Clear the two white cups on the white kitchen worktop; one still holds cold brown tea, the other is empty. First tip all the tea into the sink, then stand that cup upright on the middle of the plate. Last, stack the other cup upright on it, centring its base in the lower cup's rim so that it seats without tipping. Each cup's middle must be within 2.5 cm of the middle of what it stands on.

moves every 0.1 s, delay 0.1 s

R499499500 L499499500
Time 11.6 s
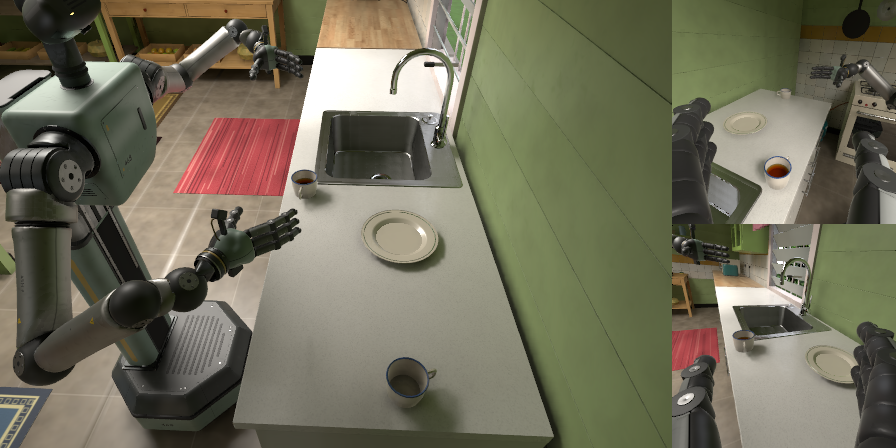C542 R460642414545507589588483457126t500425645i523574647m500574647r477574647e363675349 L453623561539507408408504461126t500576645i523426647m500426647r477426647e354649612

hold
L499500499501500499500
L499500498501500498500
L500501497502500496500
L501502496503501494500
L501502495504501493500e505501500
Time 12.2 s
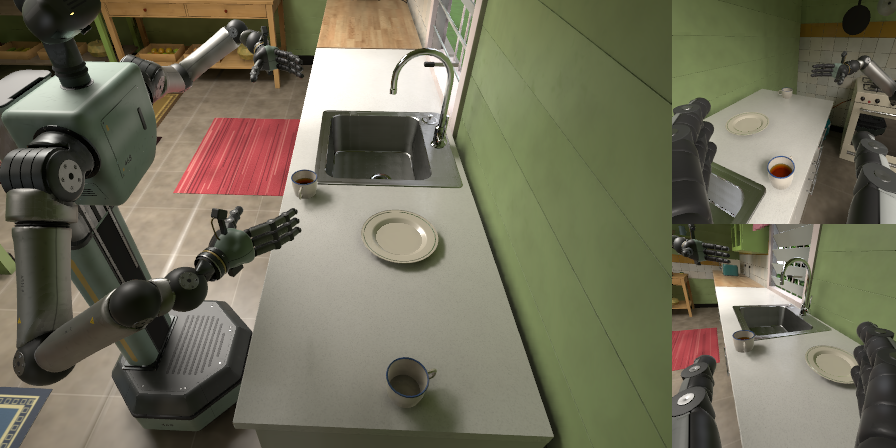C542 R460642414545507589588483457126t500425645i523574647m500574647r477574647e363675349 L453624560539508408408508461126t500576645i523426647m500426647r477426647e354649613

L502503494505501492500e506502499
L502504493505501491500e505501500
L503505492506501490500e505501500
R498500499 L503505491507502488500e506501500
L503505490508502486500e507500500
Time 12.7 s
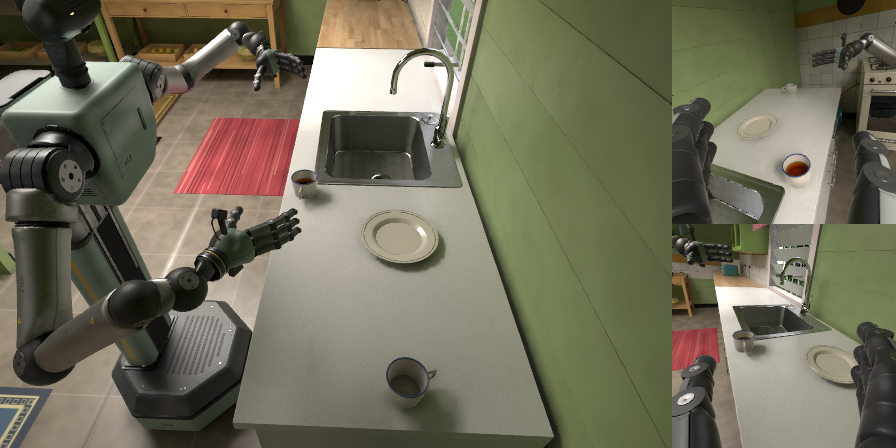C542 R460642414545507589588483457126t500425645i523574647m500574647r477574647e363675349 L456626557539510408410528465126t500576645i523426647m500426647r477426647e356650612

L504506489509502485500e507500500
L504507489510503484500e507500500
L504508488511503483500e508500500
L504508487511504481500e508501499
L504509486512504480500e508501499
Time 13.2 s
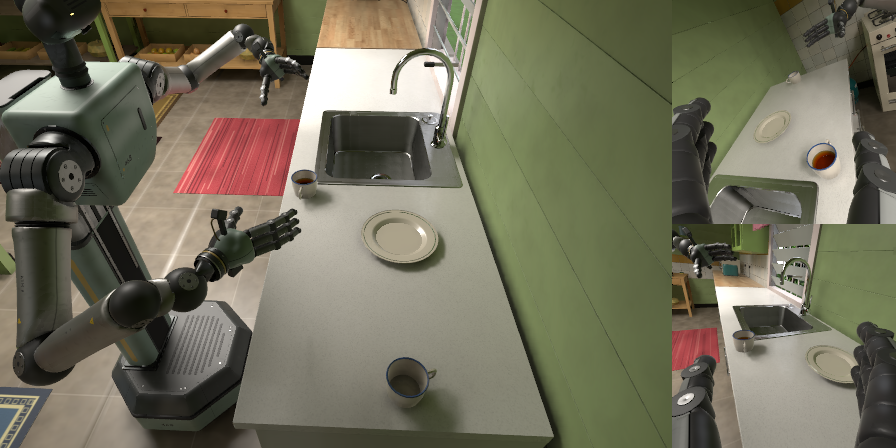C542 R460642414545507589588482457126t500425645i523574647m500574647r477574647e363675349 L458630550538516409422559478126t500576645i523426647m500426647r477426647e360650612

L504509486512505479500e508500500
L504509486513505478500e509499500
L504510486514506477500e510500499
L504510485514507476500e511499499
L503510484515508475500e510498500
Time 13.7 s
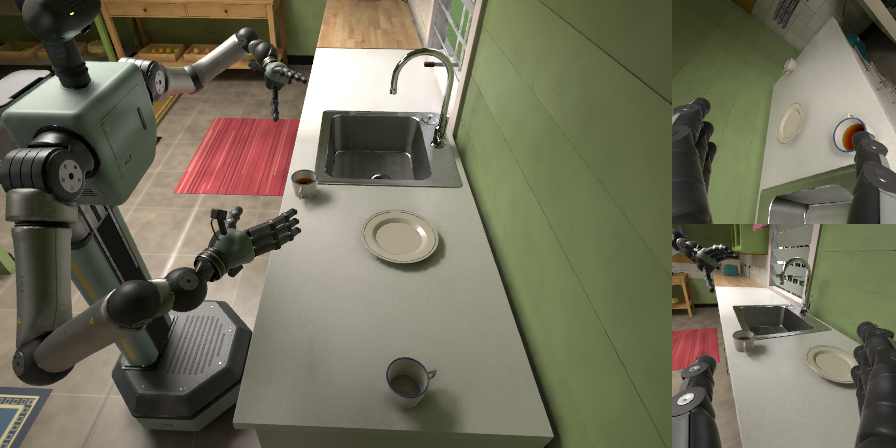C542 R460642414545507589588482457126t500425645i523574647m500574647r477574647e363675349 L461636543536524410453588504126t500576645i523426647m500426647r477426647e365650612

L503511484516508474500e510498500
L503512484516509473500e511499499
L502511484517510472500e511498499
L502511485517511472500e511498499
L502512485517512471500e512497499
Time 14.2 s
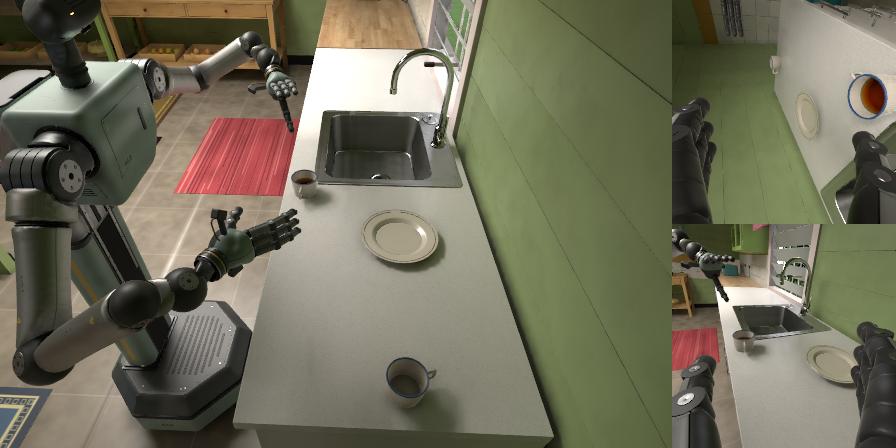C542 R460642414545507589588482457126t500425645i523574647m500574647r477574647e362675349 L464643534535534413504593538126t500576645i523426647m500426647r477426647e370650612

R499499500 L501512486518513471500e511496500
L501512486518514471500e512495500
L501512486519515471500e512496499
L500512487519515470500e511496499
L500512488519517470500e510496499
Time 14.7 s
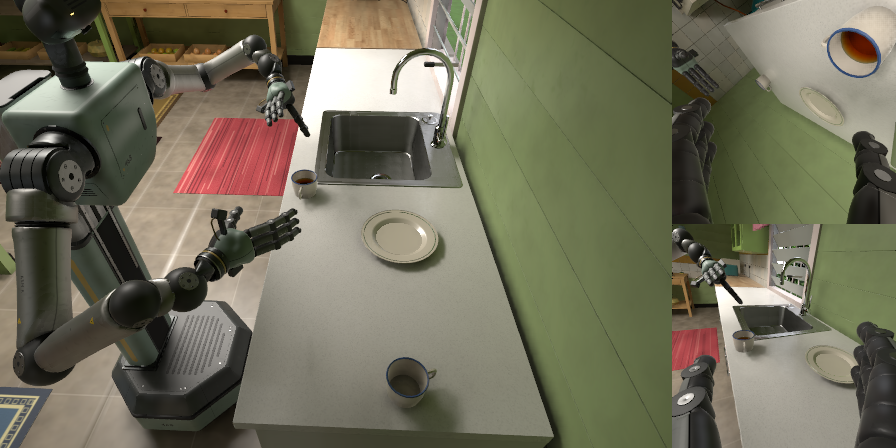C542 R460642414545507589588482457126t500425645i523574647m500574647r477574647e363675349 L465650526534545418560557556126t500576645i523426647m500426647r477426647e376648611

L500512489519518471500e511495499
L499512490519518471500e510495499
L499512491519518472500e509496499
L499511492520520471500
L499511493520520472500
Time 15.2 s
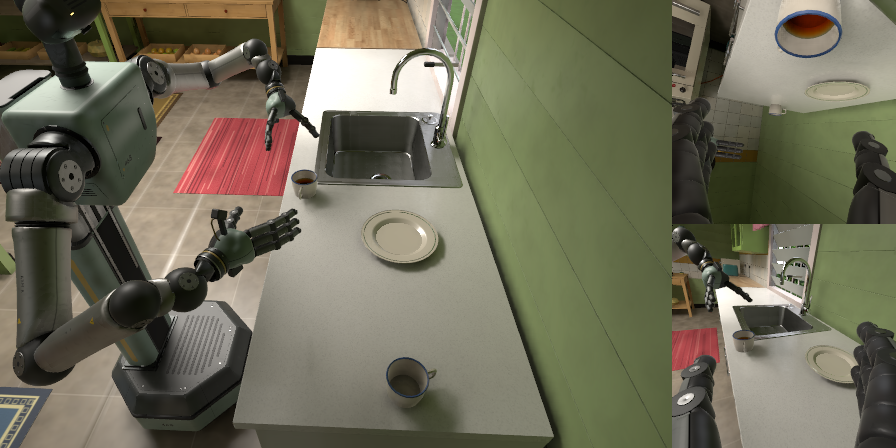C542 R460642414545507589588483457126t500425645i523574647m500574647r477574647e363675349 L466658521534556425592495538126t500576645i523426647m500426647r477426647e382645611

L498511494519520473500
L498511495519521474500
L498510496519521475500e509493499
L498510496519522476500e508493500
L499509497519522476500e509493499
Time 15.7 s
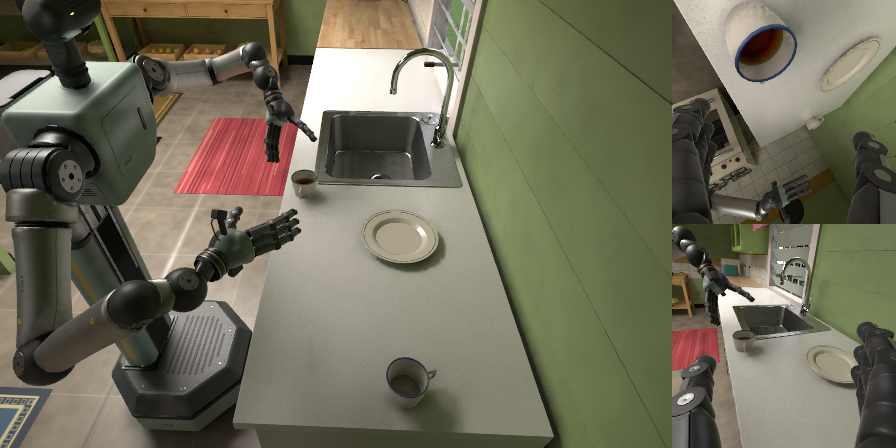C542 R460642414545507589588483457126t500425645i523574647m500574647r477574647e363675349 L466664518536566434582444490126t500576645i523426647m500426647r477426647e386642610

L499509498519521477500e508494499
L498508500519521478500e506495499
L498508500519521480500e507494499
L498507500518521481500e507494499
L499507501517520482500e506495499
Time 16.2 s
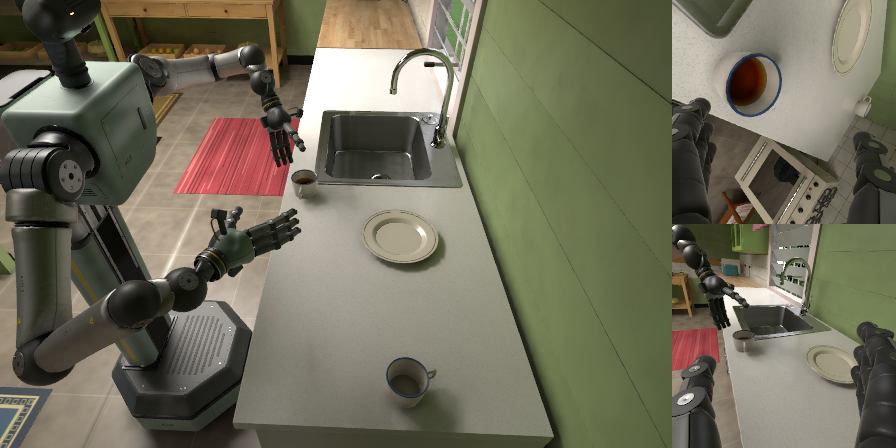C542 R460642414545507589588482457126t500425645i523574647m500574647r477574647e363675349 L465670517539573444541431440126t500576645i523426647m500426647r477426647e390638610

L499506502517520483500e506494499
L498505502517519484500e506494499
L498505503516518485500e504496499
L498505503515518486500e503497499
L499505503514517487500e503497499
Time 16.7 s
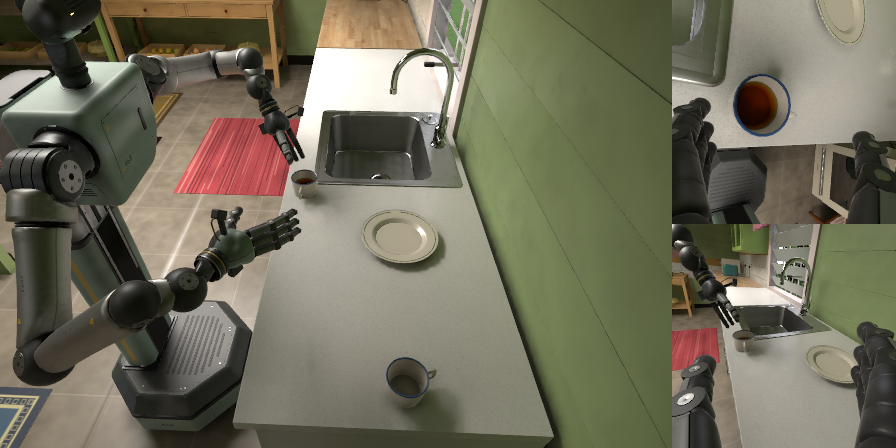C542 R460642413545507589588483457126t500425645i523574647m500574647r477574647e363675349 L465673519543577453494450414126t500576645i523426647m500426647r477426647e392635610

L499504503513515489500e504496499
L499503503513514490500e505496499
L499503503512514490500
L498502502511513491500e502496500
L498502503510511493500
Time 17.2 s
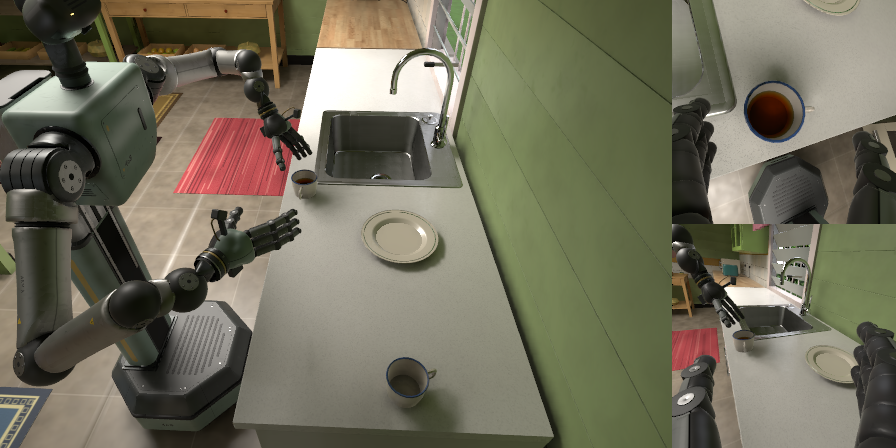C542 R460642413545507589588483457126t500425645i523574647m500574647r477574647e363675349 L465676520546579459461477411126t500576645i523426647m500426647r477426647e393633610

L499501503509510494500
L499501502507509494500
L499501502506507495500e501496500
L499501502506506496500
L499500501504505497500
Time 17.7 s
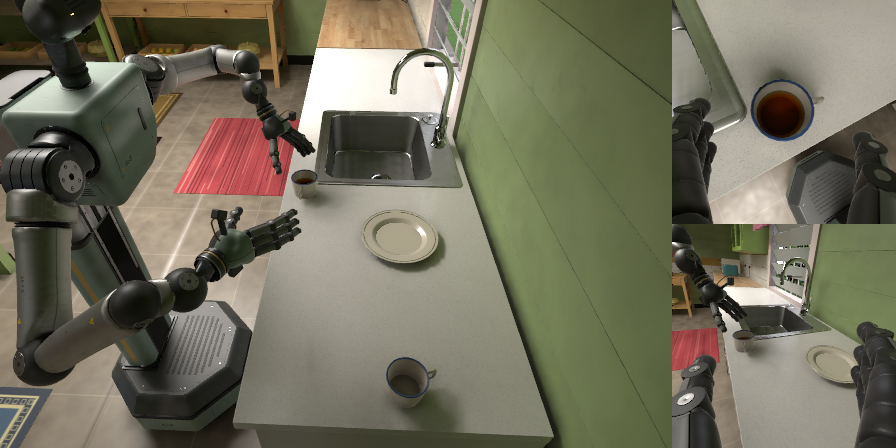C542 R460642414545507589588483457126t500425645i523574647m500574647r477574647e363675349 L465677522548580463445495417126t500576645i523426647m500426647r477426647e394631610

L499500500503503498500
L499500501502502499500
hold
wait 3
L498499500
L498498500
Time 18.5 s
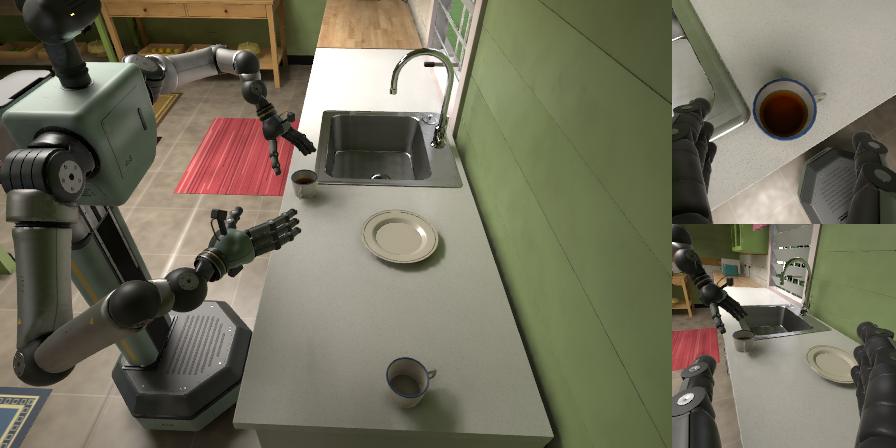C542 R460642413545507589588483457126t500425645i523574647m500574647r477574647e363675349 L465677522548580464441500419126t500576645i523426647m500426647r477426647e394631610

hold
hold
L500502499t500499500i500501500m500501500r500501500
L502506498t500496500i500504500m500504500r500504500
L504511496t500492500i500508500m500508500r500508500
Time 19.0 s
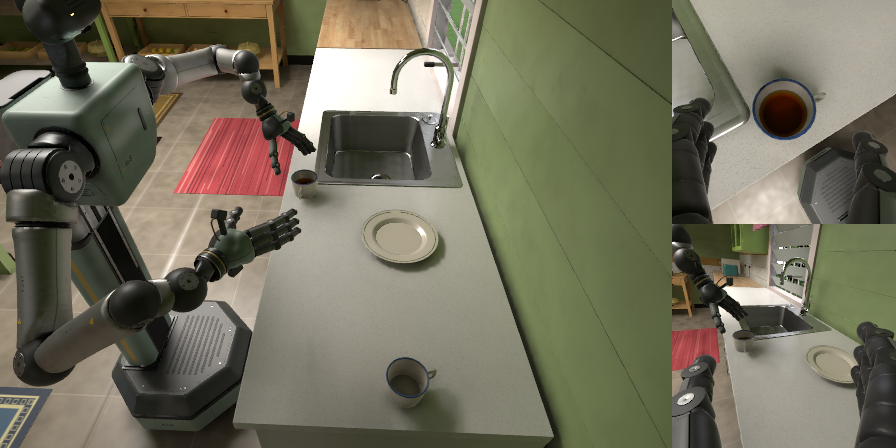C542 R460642413545507589588483457126t500425645i523574647m500574647r477574647e363675349 L465677522548580464441500419126t500575645i523426647m500426647r477426647e395631610

L507516494500500499500t500490500i500510500m500510500r500510500
L510521492t500490500i500510500m500510500r500510500
L511523491t500497501i500500501m500500501r500501500
L510522492t500490502i500504501m500504501r500504501
L508518494t500503499i500502499m500502499r500502499
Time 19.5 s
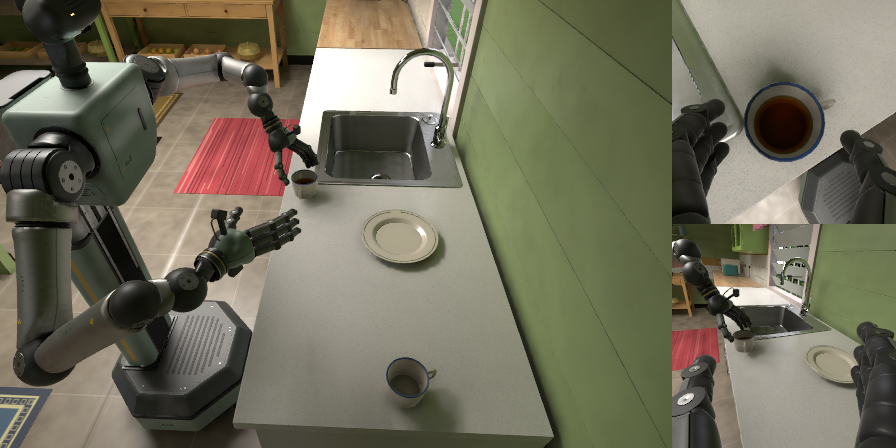C542 R460642413545507589588483457126t500425645i523574647m500574647r477574647e363675349 L470687518549580465441500419108t500564646i523438647m500438647r477438647e398637607

L505512496t500500499i500502499m500502499r500504500
L502508497t500499498i500502499m500502499
L501503499t500493500i500503500m500503500r500503500
Lt500482501i500509501m500509501r500509501
Lt500500499i500501500m500501500r500499500
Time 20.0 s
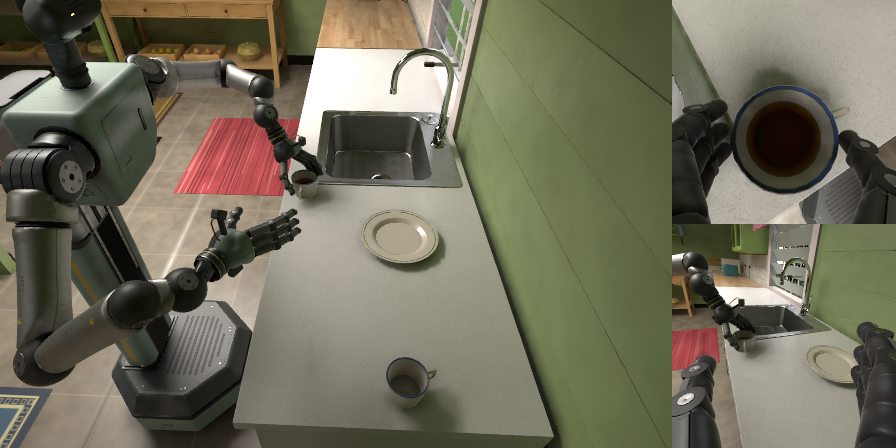C542 R460642413545507589588483457126t500425645i523574647m500574647r477574647e363675349 L473694516549580465441500419102t500561645i523441647m500441647r477442647e400641605

Li500498500m500498500r500497500
Lt500506499i500500499m500500499r500500499
Lt500499500i500505500m500505500r500506500
Lt500493500i500509500m500509500r500509500
Lt500490500i500510500m500510500r500510500
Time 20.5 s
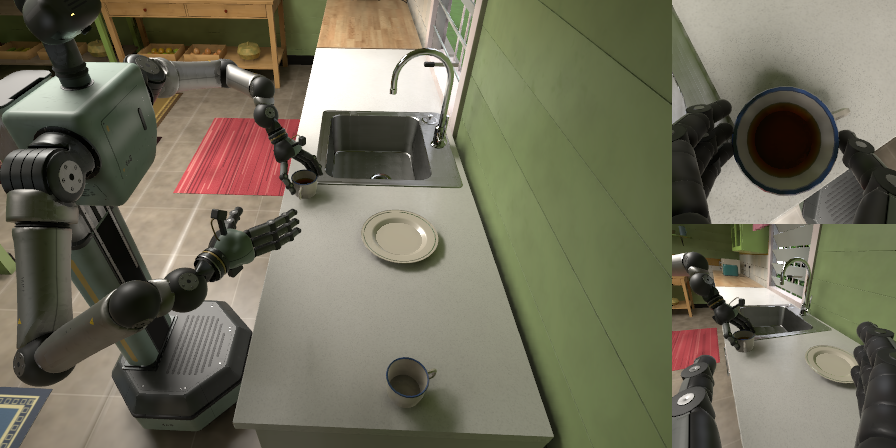C542 R460642413545507589588483457126t500425645i523574647m500574647r477574647e363675349 L473693516549580465441500419096t500559645i523445647m500445647r477446647e400641605

Lt500489500i500511500m500511500r500511500
Li500505500m500505500r500504500
Lt500493500i500505500m500500499r500504500
Lt500501500i500502500m500503500
Lt500489500i500507499m500510499r500508499
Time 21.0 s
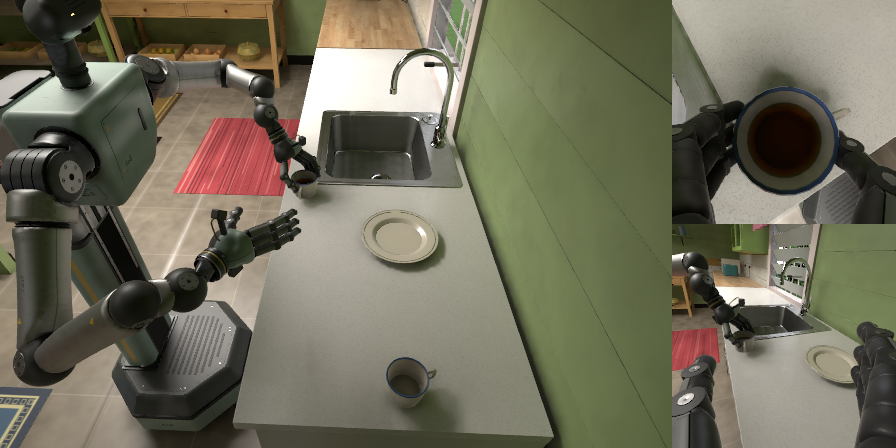C542 R460642413545507589588483457126t500425645i523574647m500574647r477574647e363675349 L473693516549580465441500419077t500549645i523457647m500454647r477457647e400641605

Lt500478498i500513499m500517499r500513499
Lt500474497i500513499m500517499r500513499
L499494501t500471495i500517498m500521498r500517498
L501487502500499500500
L505478506500496500500t500473496i500516498r500516498
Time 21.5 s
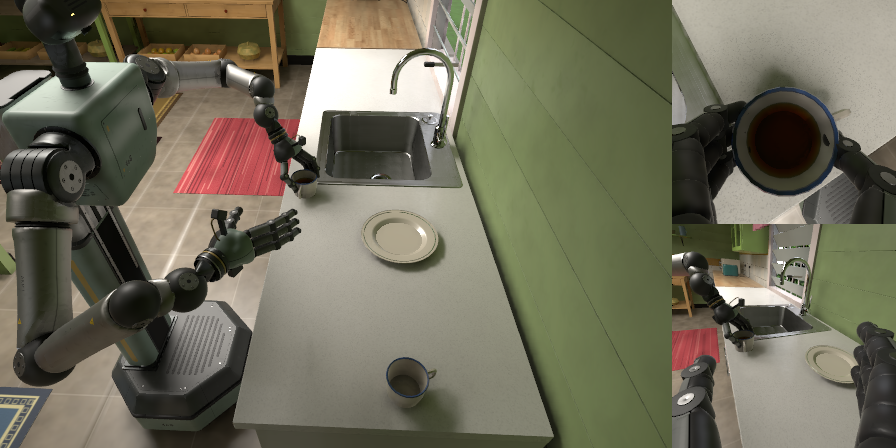C542 R460642413545507589588483457126t500425645i523574647m500574647r477574647e363675349 L473693516549580465441500419073t500546645i523460647m500456647r477460647e400641605

L510472511500493500500t500475496i500515498m500520498r500515498
L518473519500489500500t500477497i500514498m500519498r500514498
L526479525500485500500t500478497i500513498m500518498r500513498
L528488527500483500500m500517498e509490497
L528495527500482500500t500479497i500512498r500512498e509488497
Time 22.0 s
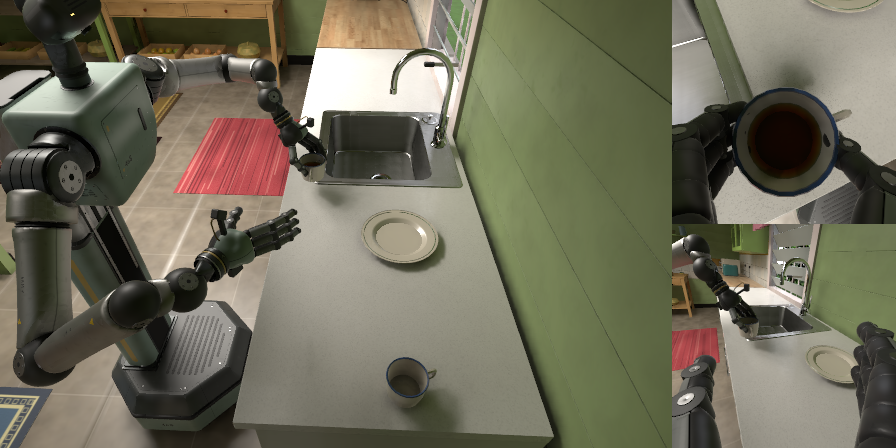C542 R460642413545507589588482457126t500425645i523574647m500574647r477574647e363675349 L482681524554580473455500411073t500547645i523461647m500456647r477461647e404636604

L526499526500482500500t500479498e510492495
L526500526500481499500e511492494
L526500525500481499500t500480498i500511499m500516499r500511499e513492492
L527499525500482500500e515495490
L528500527500482500500e516494488
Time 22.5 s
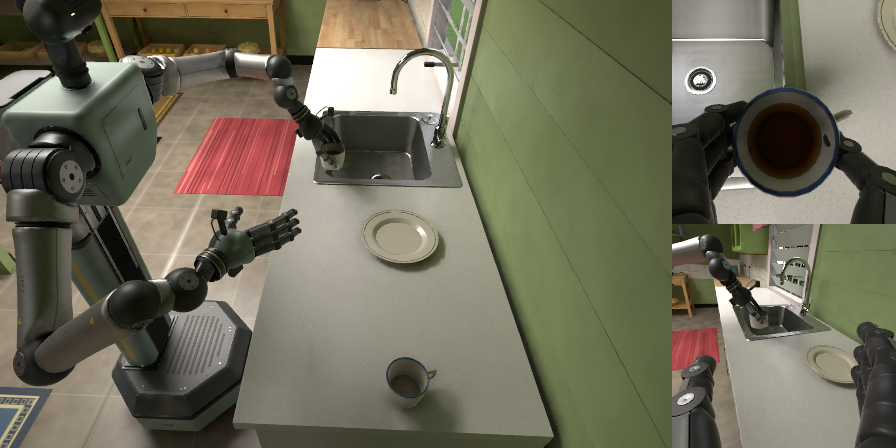C542 R460642414545507589588483457126t500425645i523574647m500574647r477574647e363675349 L497680539560580493488500401073t500547645i523461647m500457647r477461647e409631602

L528500528501483500500e515492490
L527499526501485500500e515494489
L524499523500488499500e512496490
L517500517500493499500e507499494
L510499512500497500500
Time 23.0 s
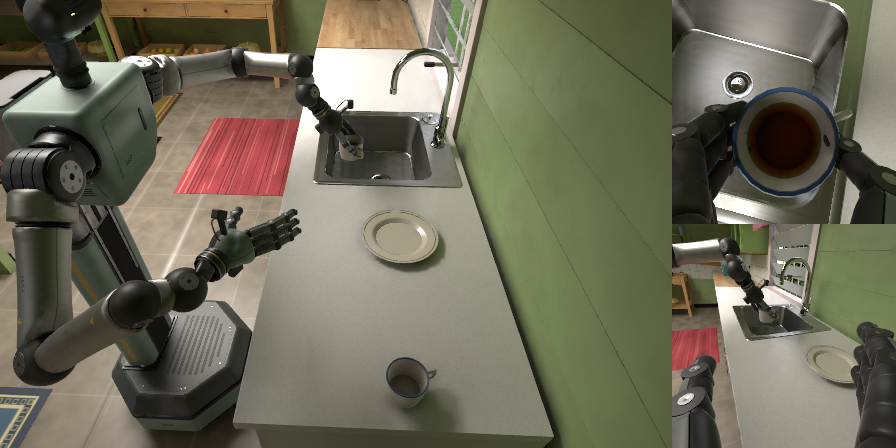C542 R460642413545507589588483457126t500425645i523574647m500574647r477574647e362675349 L513681554559580510517500401073t500547645i523461647m500456647r477461647e416628596

L503498505500499500500
L500498501
L499498499500500499500
hold
hold
